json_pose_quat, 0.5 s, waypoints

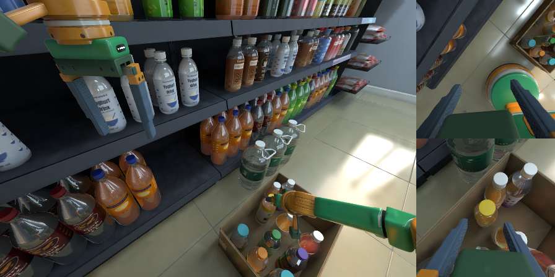R 466 -230 284, 50 -5 -87, -12 -99 -1, 58. L 336 182 701, 0 0 -100, 0 -100 0, 80. Camera 137 9 859, 77 9 -64, 11 -99 0
{"right": {"position": [0.466, -0.230, 0.284], "rotation": [0.012, 0.964, -0.058, 0.258], "gripper": 0.058}, "left": {"position": [0.336, 0.182, 0.701], "rotation": [0.000, 1.000, 0.000, 0.000], "gripper": 0.080}}

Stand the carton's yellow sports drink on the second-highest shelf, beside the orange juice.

{"right": {"position": [0.517, -0.238, 0.223], "rotation": [0.016, 0.963, -0.062, 0.263]}}
